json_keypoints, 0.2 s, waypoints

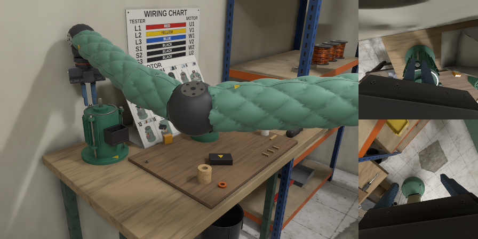R 686 -276 1133, 0 0 -100, 0 -100 0, 110. L 690 977 974, 0 0 -100, 11 -99 0, 16. Base. Camera -301 958 1296, 89 -27 -38, -29 -96 0
{"right": {"points": [686.3, -276.2, 1253.1, 686.0, -211.4, 1133.0, 686.0, -341.4, 1133.2]}, "left": {"points": [690.2, 977.1, 1093.5, 692.3, 958.8, 973.6, 688.2, 994.5, 973.4]}, "base": [0.0, 0.0, 0.000]}

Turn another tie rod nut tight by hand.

{"right": {"points": [685.9, -276.2, 1253.3, 685.7, -211.4, 1133.2, 685.7, -341.4, 1133.4]}, "left": {"points": [689.0, 980.2, 1093.3, 698.6, 964.4, 973.4, 679.6, 994.9, 973.2]}}
